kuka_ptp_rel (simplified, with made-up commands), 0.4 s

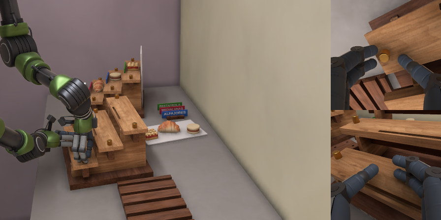R joints -62 -21 71 153 -32 -59, 279 78 107, 79 56 -25, 58 -82 0, 21, tips 0 -20 145, 12 18 147, -12 19 147. L joints -58 4 80 -28 -103 -58, 308 -80 105, -5 -9 -99, 42 90 -11, 30, tips 0 27 146, 12 -20 146, -12 -20 147. Torso joints 816. Base. Camera 308 -1334 753, 19 91 -37, 98 -21 0

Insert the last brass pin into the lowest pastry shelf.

R: PTP_REL {A1 -0.04, A2 0.01, A3 -0.03, A4 0.09, A5 -0.01, A6 -0.08}
R: GRIP(20.3)
L: PTP_REL {A1 0.25, A2 -0.72, A3 2.88, A4 -0.34, A5 -1.79, A6 -1.27}
L: GRIP(25.6)
L: SET_thumb({thumb_x 0.0, thumb_y -6.2, thumb_z -1.6})
